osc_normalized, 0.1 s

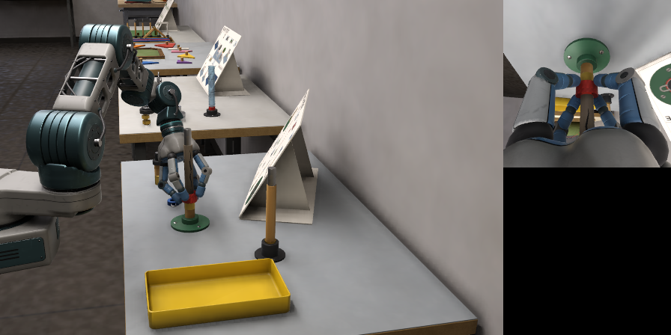R 501 111 81, 6 -53 -84, 77 -51 38, 37, tips 0 -29 155, 29 0 156, 0 27 156, -28 0 156. Base. Camera 106 -1155 642, 38 86 -35, 91 -40 1

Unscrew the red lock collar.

[-0.007, 0.000, -0.001, 0.004, 0.002, 0.255, 0.73, 0.000, 0.000, 0.000, 0.000, 0.000, 0.000, 0.000, 0.000, 0.000, 0.000, 0.000, 0.000, 0.000, 0.000, 0.000]
